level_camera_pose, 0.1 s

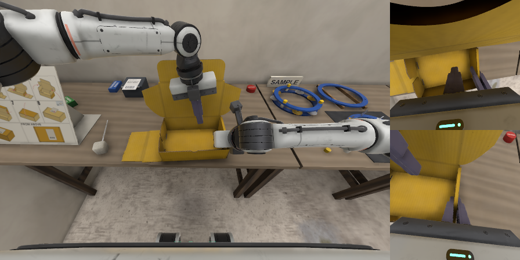R 117 423 315, -3 82 58, 100 0 5, 9. L 18 342 350, 17 99 2, 98 -17 5, 0. Base. Head 0 49. Camera 1240, 0 75 66, 100 0 0
R529606329497582558600500505009 L505586338517599502598483505000 B500500500 E500500

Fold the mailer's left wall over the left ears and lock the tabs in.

R529606329498582557600500505000 L491585336509600502599491504000
